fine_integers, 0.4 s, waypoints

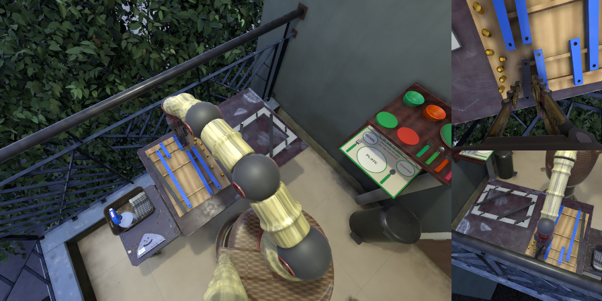R 586 523 682, 0 0 -100, -48 88 0, 28. Base. Camera 40 205 1682, 42 4 -90, 10 -99 0
58556,52321,68197,-7725,30431,46,2842,0,0,0

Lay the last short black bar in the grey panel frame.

58567,52292,66134,-7729,30452,27,1938,14,-11,-2
